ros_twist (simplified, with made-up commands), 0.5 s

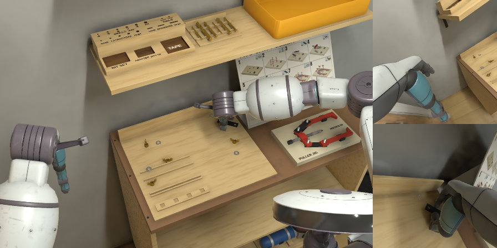R 863 -138 7, 3 -4 -100, 70 -71 5, 6, tips 24 38 132, 27 74 135, 9 54 92. L 643 495 317, 0 0 -100, -100 0 0, 119, tips 22 14 152, 30 -130 154, 6 -130 154. Base. Camera -136 444 1195, 64 -26 -72, -40 -92 -2

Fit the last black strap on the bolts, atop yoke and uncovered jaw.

right_twist: {linear: {x: 0.000, y: 0.000, z: 0.016}, angular: {x: 0.00, y: 0.00, z: 0.00}}
right_gripper: {position: 0.000}
right_thumb: {thumb_x: 0.000, thumb_y: 0.012, thumb_z: -0.002}
right_index: {index_x: 0.002, index_y: -0.012, index_z: -0.003}
right_middle: {middle_x: 0.000, middle_y: 0.000, middle_z: -0.012}
left_twist: {linear: {x: 0.000, y: 0.000, z: 0.000}, angular: {x: 0.00, y: 0.00, z: 0.00}}
left_gripper: {position: 0.119}
left_thumb: {thumb_x: 0.000, thumb_y: 0.000, thumb_z: 0.000}
left_index: {index_x: 0.000, index_y: 0.000, index_z: 0.000}
left_middle: {middle_x: 0.000, middle_y: 0.000, middle_z: 0.000}
cmd_vel: {linear: {x: 0.000, y: 0.000}, angular: {z: 0.000}}
